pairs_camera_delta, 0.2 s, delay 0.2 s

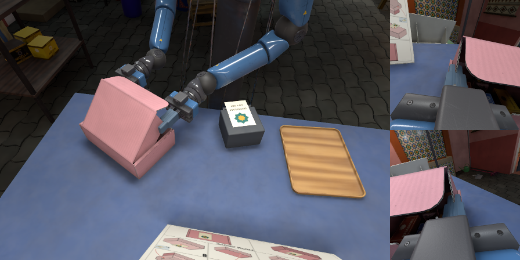R -278 -115 759, -60 66 -46, -80 -47 37, 2. L -99 -9 676, -60 66 -46, -80 -47 37, 2. Base. Camera 638, 2 -63 -77

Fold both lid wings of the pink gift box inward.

R: position x=+0 y=+0 z=+0 rotation rx=+0.1 ry=+0.0 rz=+0.0 grip=-2 | L: position x=+0 y=+0 z=+0 rotation rx=+0.1 ry=+0.0 rz=+0.0 grip=+20 | base forward=+0 left=+0 turn_left=+0.0
